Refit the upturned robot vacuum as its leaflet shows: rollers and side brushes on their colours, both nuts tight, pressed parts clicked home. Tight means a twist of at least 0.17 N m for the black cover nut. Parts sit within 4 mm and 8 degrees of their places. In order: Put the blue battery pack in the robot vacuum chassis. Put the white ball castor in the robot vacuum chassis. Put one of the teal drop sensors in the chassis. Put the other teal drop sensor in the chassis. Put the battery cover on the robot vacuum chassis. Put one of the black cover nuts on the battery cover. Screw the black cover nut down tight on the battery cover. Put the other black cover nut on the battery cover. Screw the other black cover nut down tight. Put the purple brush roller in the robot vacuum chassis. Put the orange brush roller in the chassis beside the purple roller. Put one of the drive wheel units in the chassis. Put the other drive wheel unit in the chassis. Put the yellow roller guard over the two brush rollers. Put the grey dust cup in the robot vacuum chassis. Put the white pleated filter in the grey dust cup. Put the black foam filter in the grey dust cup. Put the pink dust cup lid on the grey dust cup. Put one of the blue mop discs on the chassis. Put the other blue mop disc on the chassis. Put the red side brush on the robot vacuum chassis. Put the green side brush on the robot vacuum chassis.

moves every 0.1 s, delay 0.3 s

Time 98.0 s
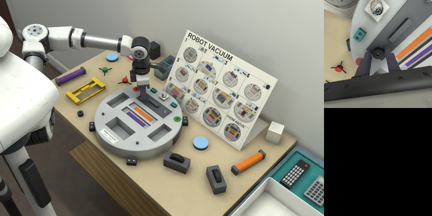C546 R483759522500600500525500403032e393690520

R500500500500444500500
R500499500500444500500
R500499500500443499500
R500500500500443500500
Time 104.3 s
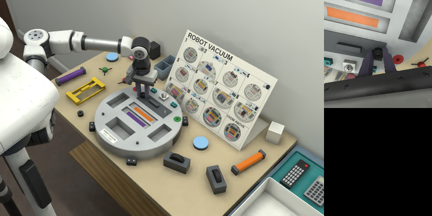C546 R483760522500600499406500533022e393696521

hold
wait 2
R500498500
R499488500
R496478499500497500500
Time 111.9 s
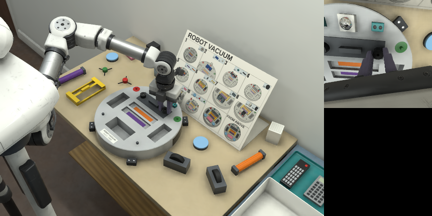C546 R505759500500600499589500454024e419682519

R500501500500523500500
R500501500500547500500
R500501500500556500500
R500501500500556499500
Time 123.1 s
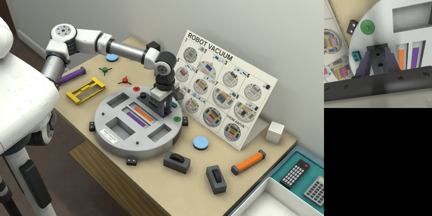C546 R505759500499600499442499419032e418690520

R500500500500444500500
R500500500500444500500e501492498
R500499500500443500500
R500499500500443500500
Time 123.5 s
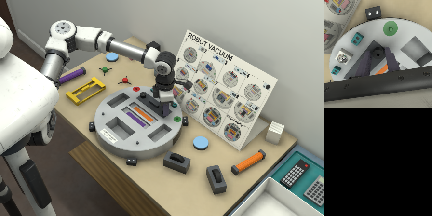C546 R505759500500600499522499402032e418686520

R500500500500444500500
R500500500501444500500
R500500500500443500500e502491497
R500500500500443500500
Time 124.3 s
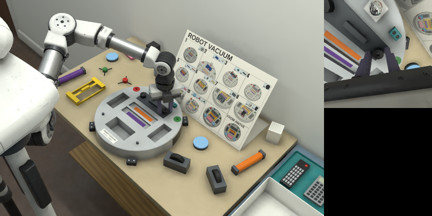C546 R505759500500600500594500534032e419677517

R500501500
hold
hold
hold
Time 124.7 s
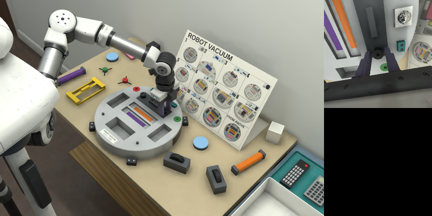C546 R505759500500600500566500575025e420674516

hold
R500501500500523500500
R500501500500547500500
R500501500500556500500
R500501500500557500500
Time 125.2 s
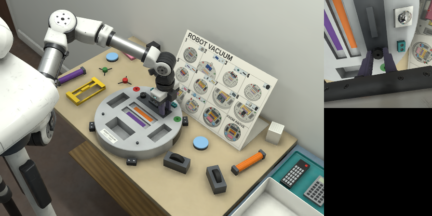C546 R505759500500600500569500572024e420674516

R500501500500557500500
R500501500500557500500
R500500500500557500500
R500500500500557500500
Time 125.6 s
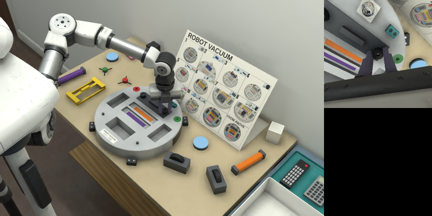C546 R505759500500600500600500499024e419678518

R500500500500557500500
R500500500500557500500
R500500500500556500500
R500500500500556500500
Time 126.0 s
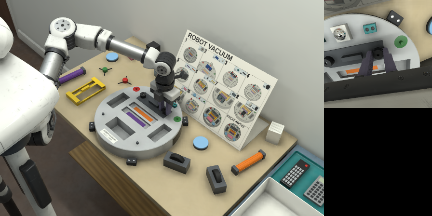C546 R505759500500600499565499424024e418683519

R500500500500557500500
R500500500500557500500
R500500500500556500500
R500500500500556500500
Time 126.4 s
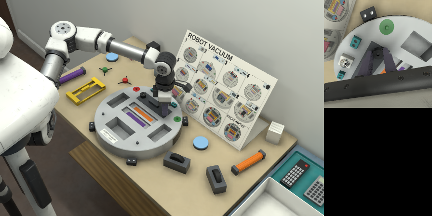C546 R505759500500600499487499401024e418687520

R500500500500557500500
R500500500500557500500e498511502
R500500500500557500500
R500500500500557500500
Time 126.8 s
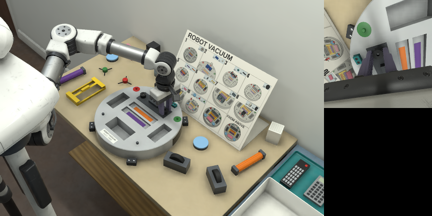C546 R505759500499600499417499444024e418690521

R500500500499556500500
R500500500499556500500
R500500500500557500500
R500500500500557499500
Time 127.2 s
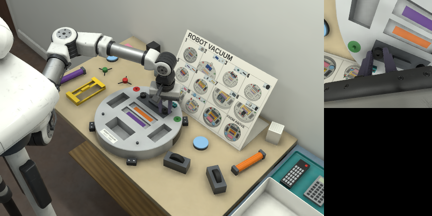C546 R505759500499600499403499526024e418694521

R500500500500556499500
R500500500500553500500
R500500500500533500500
R500500500500512500500
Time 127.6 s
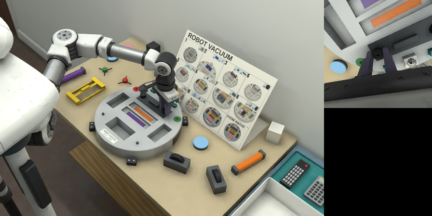C546 R505759500499600499455500589024e418696521

hold
hold
R500499500500500500510
R500499500500496500508
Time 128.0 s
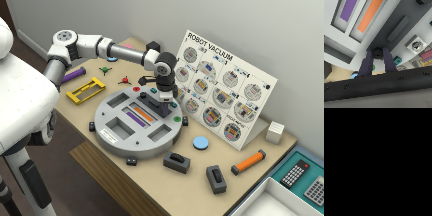C546 R505759500499600500494500600024e418697521

R500499500500476500500
R500499500500455500500
R500499500500446500500
R500500500500444500500
R500500500500443500500
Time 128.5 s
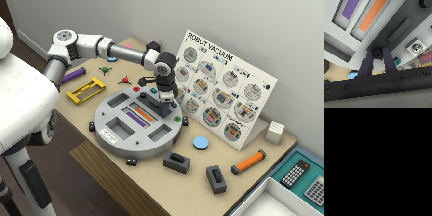C546 R505759500499600500479500598026e418697521

R500500500500443500500
R500500500500444500500e499498500
R500500500500444500500
R500500500500443500500
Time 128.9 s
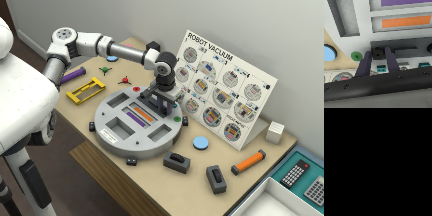C546 R505759500499600499414500551032e418694521

R500500500500443500500
R500500500500444500500
R500500500500444500500
R500500500500443500500
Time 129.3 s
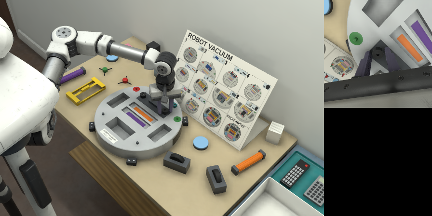C546 R505759500499600499405499469032e418692521

R500499500500443500500
R500499500500444500500
R500500500500444500500
R500500500500443500500
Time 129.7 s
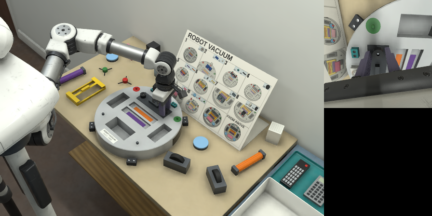C546 R505759500500600499460499408032e418689520

R500500500500443500500
R500500500501444500500e501493498
R500500500500444500500
R500500500500443500500
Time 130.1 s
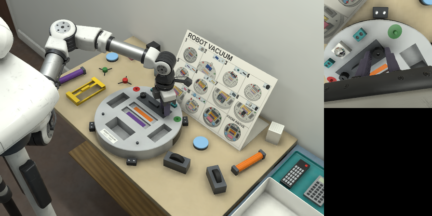C546 R505759500500600499542499409032e418685520

R500500501500443500500
R500500500500444500500
R500500500500444500500
R500500500500444500500
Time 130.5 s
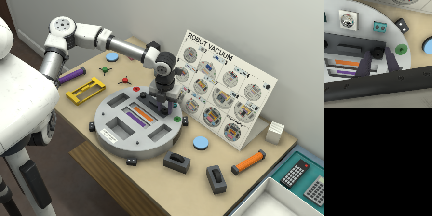C546 R505759500500600499596500472032e418681518

R500499500500447500480
R500501500500467501500
R500502500500488500500
hold
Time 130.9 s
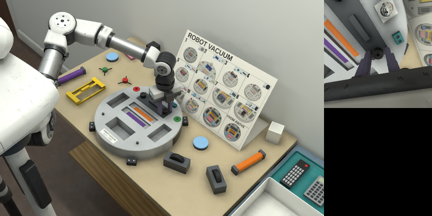C546 R505759500500600500585500553032e420676517

hold
hold
hold
hold
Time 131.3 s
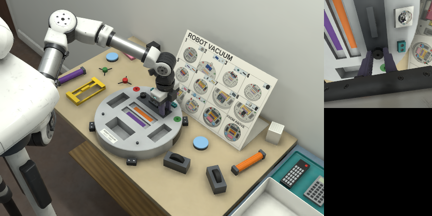C546 R505760500500600500566501575024e420674516

R500500500500524500500
R500500500500547500500
R500500500500556500500
R500500500500556500500
R500500500500556500500
R500500500500557500500
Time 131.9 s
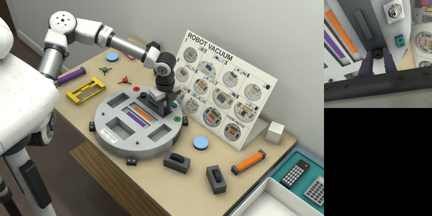C546 R505760500500600500587500549024e420676517

R500500500500557500500
R500500500500556500500
R500500500500556500500
R500500500500557500500
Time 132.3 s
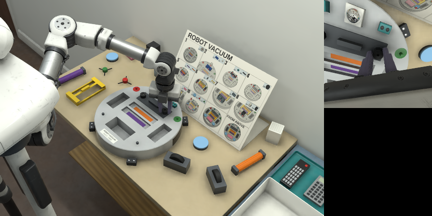C546 R505760500500600499594500467024e419681518

R500500500500557500500
R500500500500556500500
R500500500500556500500
R500500500500557500500
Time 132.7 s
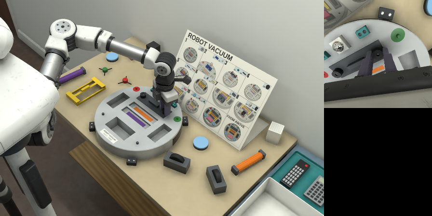C546 R505760500500600499538499408024e418685520

R500500500500557500500
R500500500500557500500
R500500500500556500500
R500500500500556500500
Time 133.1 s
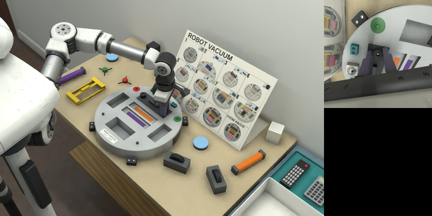C546 R505760500500600499456499410024e418689520

R500500500499557500500
R500500500499557500500
R500500500500557500500
R500500500500556500500
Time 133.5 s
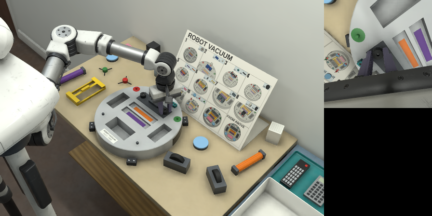C546 R505760500499600499404499473024e418692521

R500500500500556500500
R500500500500557500500
R500500500500557500500
R500500500500553500500
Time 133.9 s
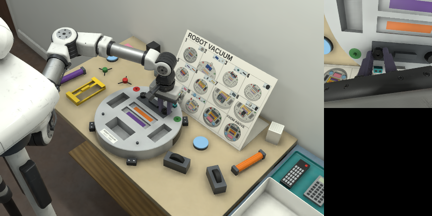C546 R505760500499600499416500554024e418695521

R500500500500533500500
R500500500500512500500
hold
hold
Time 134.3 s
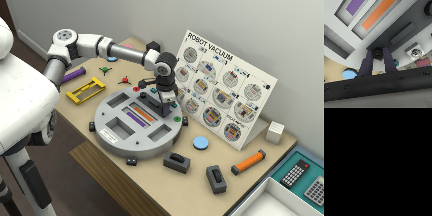C546 R505760500499600499483500599024e418696521

R500499500500500500510
R500498500500496500508
R500498500500476500500
R500498500500455500500e500499500
R500500500500446500500
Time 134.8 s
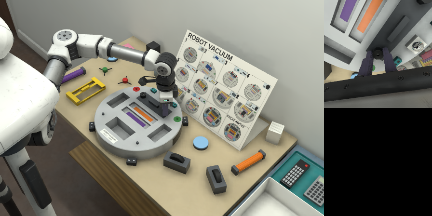C546 R505760500499600500494500600024e418697521

R500501500500444500500
R500500500500443500500
R500499500500443500500
R500500500500444500500
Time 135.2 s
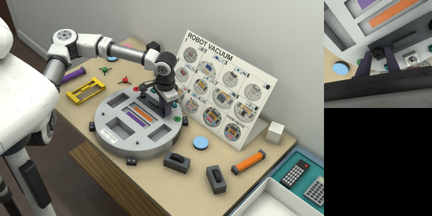C546 R505759500499600499442500582032e418696521

R500501500500444500500
R500500500500443500500
R500499500500443500500
R500500500500444500500
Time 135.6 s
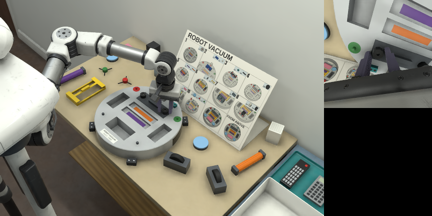C546 R505759500499600499401499511032e418693521

R500500500500444500500e498497500
R500500500500443500500
R500500500500443500500
R500500500500444500500
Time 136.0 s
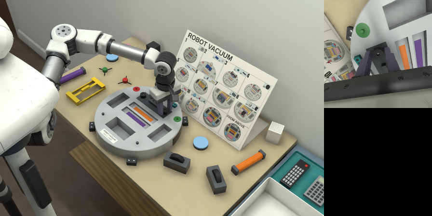C546 R505759500499600499426499433032e418690520

R500500500500444500500
R500500500500443500500
R500500500500443500500
R500500500500444500500
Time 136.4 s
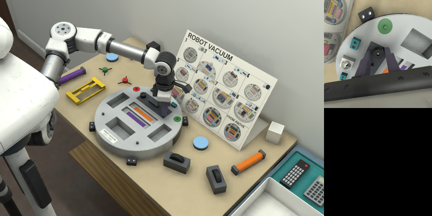C546 R505759500500600499501499400032e418688520

R500500500500444500500
R500500500500443500500
R500499500500443501500
R500499500500444500500
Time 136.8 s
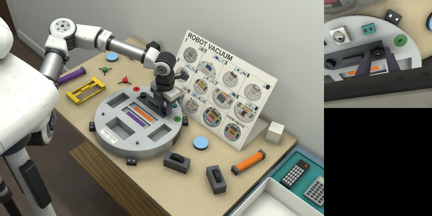C546 R505759500500600499576499435032e418683519

R500500500500444500500
R500500500500444500500e502491497
R500500500500447500480
R500501500500467500500
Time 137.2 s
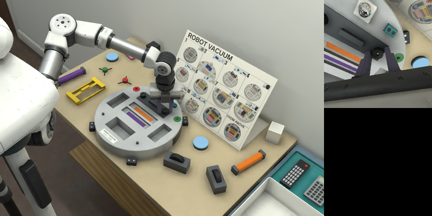C546 R505759500500600499599500513032e419678517

R500502500500488500500
hold
hold
hold
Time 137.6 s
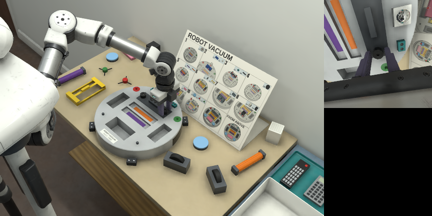C546 R505759500500600500567500574025e420674516

hold
R500502500500523500500
R500502500500545500500
R500502500500553500500
R500502500500551500500
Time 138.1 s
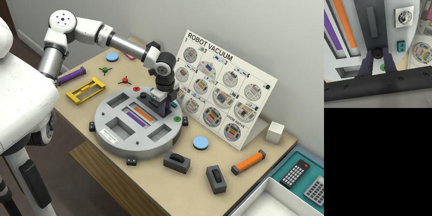C546 R505759500500600499568500573024e420674516

R500502500500540500500
R500502500500527500500
R500502500500520500500
R500502500500519500500
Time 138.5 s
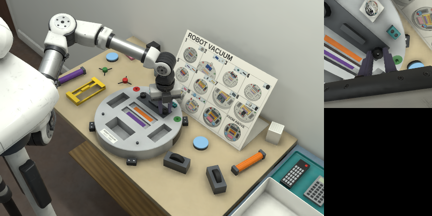C546 R505759500500600499600500509024e419678518

R500502500500519500500
R500502500500521500500
R500502500500533500500
R500502500500546500500
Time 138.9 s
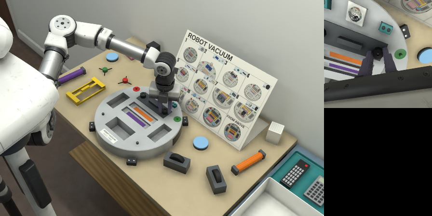C546 R505759500500600499598500479024e419680518

R500502500500553500500
R500502500500554500500
R500502500500554500500
R500502500500554500500
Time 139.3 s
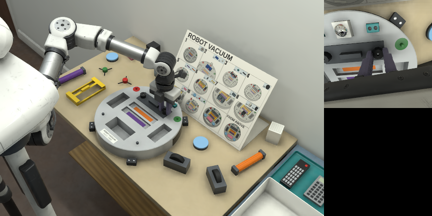C546 R505759500500600499573499432024e418683519

R500502500500555500500
R500502500500555500500
R500501500500554500500
R500501500500552500500
